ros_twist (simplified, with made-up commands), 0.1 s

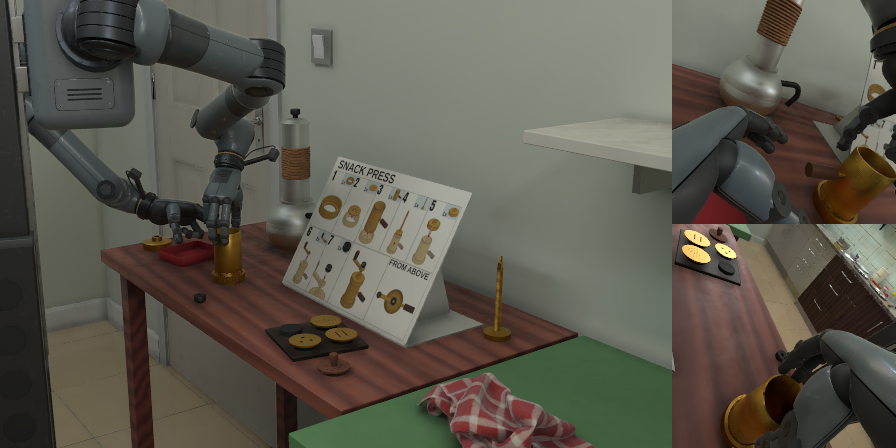R 323 91 105, 0 1 -100, -54 -84 0, 69, tips 17 4 124, 27 89 125, 6 89 124, -13 40 66. L 281 209 73, 30 -83 -47, -94 -34 0, 90, tips 17 7 124, 28 -99 125, 6 -100 125, -13 -40 66. Base. Camera -4 -1684 616, 29 92 -27, 95 -30 0

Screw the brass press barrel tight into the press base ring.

right_twist: {linear: {x: -0.007, y: 0.012, z: 0.001}, angular: {x: -0.03, y: -0.04, z: 2.01}}
right_gripper: {position: 0.069}
right_thumb: {thumb_x: 0.000, thumb_y: 0.000, thumb_z: 0.000}
right_index: {index_x: 0.000, index_y: 0.000, index_z: 0.000}
right_middle: {middle_x: 0.000, middle_y: 0.000, middle_z: 0.000}
right_ring: {ring_x: 0.000, ring_y: 0.000, ring_z: 0.000}
left_twist: {linear: {x: 0.000, y: 0.000, z: 0.000}, angular: {x: 0.00, y: 0.00, z: 0.00}}
left_gripper: {position: 0.090}
left_thumb: {thumb_x: 0.000, thumb_y: 0.000, thumb_z: 0.000}
left_index: {index_x: 0.000, index_y: 0.000, index_z: 0.000}
left_middle: {middle_x: 0.000, middle_y: 0.000, middle_z: 0.000}
left_ring: {ring_x: 0.000, ring_y: 0.000, ring_z: 0.000}
cmd_vel: {linear: {x: 0.000, y: 0.000}, angular: {z: 0.00}}
